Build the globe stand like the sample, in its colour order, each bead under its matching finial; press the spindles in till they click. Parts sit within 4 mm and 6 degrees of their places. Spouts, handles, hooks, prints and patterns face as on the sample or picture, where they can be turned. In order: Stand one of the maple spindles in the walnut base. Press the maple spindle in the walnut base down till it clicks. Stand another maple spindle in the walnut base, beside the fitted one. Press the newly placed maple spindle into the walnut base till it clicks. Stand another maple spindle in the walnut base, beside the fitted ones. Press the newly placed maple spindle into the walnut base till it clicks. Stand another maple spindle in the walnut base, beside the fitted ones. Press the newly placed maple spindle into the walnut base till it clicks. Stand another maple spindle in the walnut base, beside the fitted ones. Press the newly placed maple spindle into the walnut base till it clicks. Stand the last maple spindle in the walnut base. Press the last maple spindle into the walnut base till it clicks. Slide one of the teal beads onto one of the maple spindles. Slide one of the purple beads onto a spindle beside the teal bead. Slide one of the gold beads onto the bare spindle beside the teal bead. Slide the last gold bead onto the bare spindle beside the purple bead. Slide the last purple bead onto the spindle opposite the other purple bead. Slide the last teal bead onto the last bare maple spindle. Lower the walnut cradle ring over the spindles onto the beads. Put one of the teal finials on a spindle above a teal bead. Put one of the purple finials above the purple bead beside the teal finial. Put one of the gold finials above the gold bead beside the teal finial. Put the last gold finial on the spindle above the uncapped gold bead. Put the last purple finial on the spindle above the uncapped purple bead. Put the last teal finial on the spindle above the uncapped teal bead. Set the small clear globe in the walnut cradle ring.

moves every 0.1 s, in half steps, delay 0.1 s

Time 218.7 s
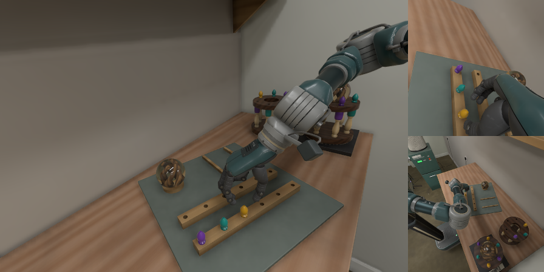C526 R516583337500600501400500504036t515521624i523572625m506572626r490540566l479539560e602517389

R499540497t500505500i500495500m500494500
R502526496i500495500m500494500
Rt500504500i500495500m500494500
Rt500504500i500495500m500494500
Rt500505500i500495500m500494500
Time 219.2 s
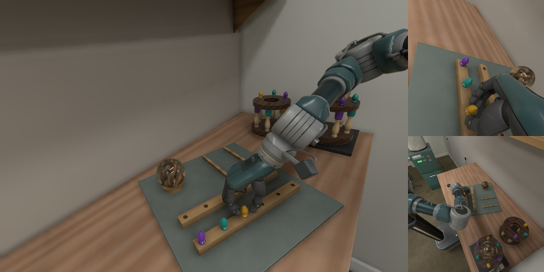C526 R516591337500600500400500504019t515529625i523564625m506562626r490540566l479539560e602521388

R499500497t499505500i500495500m500494499
Rt499500500i500494500m500498499
Rt500508498i500497499m500496498r500500499l500500499
Rt501516494i499495497m499493496r500500497l501500497
Rt502519493i499494497m499492496
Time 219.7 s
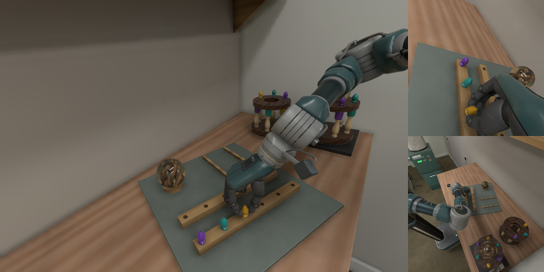C526 R516591337500600500400500504012t515531625i524558626m507557626r490540566l479539560e602521388

Rt502514496i499494498m499493497r500500497l501501497
Rr500500497l501501497
R499492497i498492497
R499480497t501512496r500500497l500500498
R502466501
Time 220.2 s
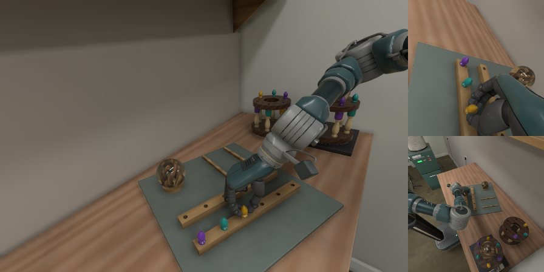C526 R516591337500600500400500504009t516534624i524560626m506556625r490540561l479540555e602521388

R505462504500502500500r500501497l500500498
R513462524500508500500
R526466554500520500500
R540468580500528500500m500495498r499501498l500501499
R547470594500530500500
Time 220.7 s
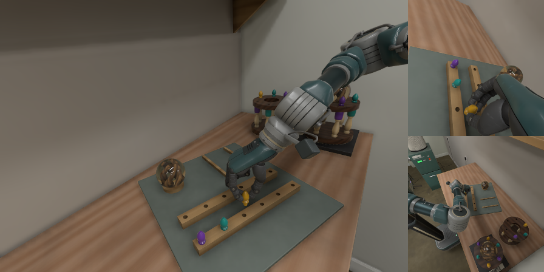C526 R518583343500600500400500510009t516533624i524559625m506556625r490541558l479540553e607516390

R550470596500528500500
R549468595502526501500r500502499l500501499
R548470588503526499500
R542472577501530498500
R538476566500534500500
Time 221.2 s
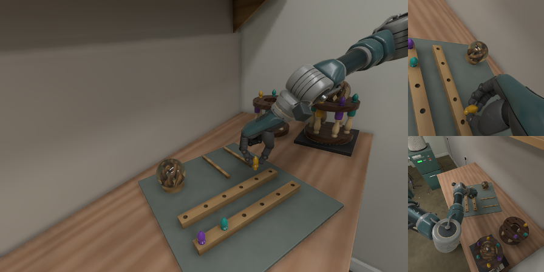C526 R530575367500600501406499534009t516533624i524559625m506556625r490543556l478541551e628509391

R536478561500536500500e540480494
R538480561501538498500e536482494
R539476564503540499500e534484494
R544474571502540501500e542484491
R549470580502540501500
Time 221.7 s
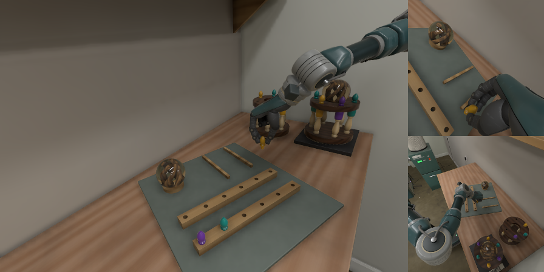C526 R540569384500600500421500562009t516533624i524559625m506556625r490543556l478542551e638504390

R555470587500540500500
R556468590501540498500
R556468590501538498500
R554466589500538500500
R556468590502540501500
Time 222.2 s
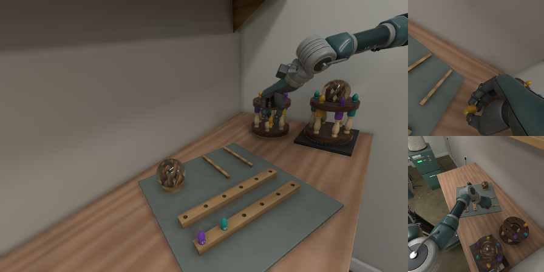C526 R553562406500600501447500585009t516533624i524559625m506556625r490543556l478542551e648501387

R557466590503540499500
R556468590501540498500t500512496i498492497
R556466590500540500500
R556468590502540501500
R557466590502538501500
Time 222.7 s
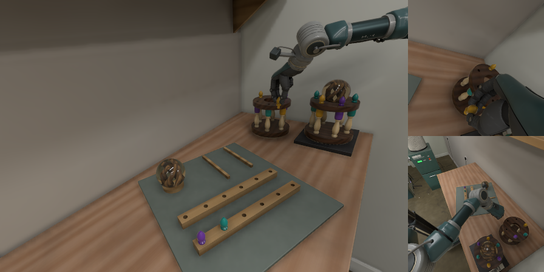C526 R566554430500600500479500598009t515533624i524559625m506556625r490543556l478542551e653499385

R551474581503536499500t500514495
R540488562501532498500t500513496
R525508540501522498500i499491497
R517530525t501513496
R510534511502504501500
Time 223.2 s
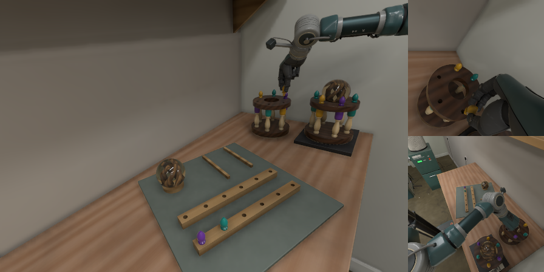C526 R577550448501600501507499600009t515533624i524559625m506556625r490543556l478542551e651499386

Ri498492497e502496501
hold
hold
R500500496
hold
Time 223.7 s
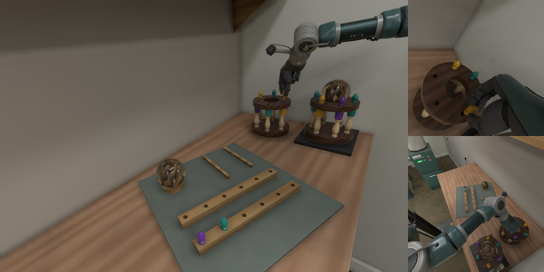C526 R579555450500600501509499600009t515533624i524559625m506556625r490543556l478542551e651498386

hold
R501508498501500498500
R501518498500500496500
R499520497
R499514497
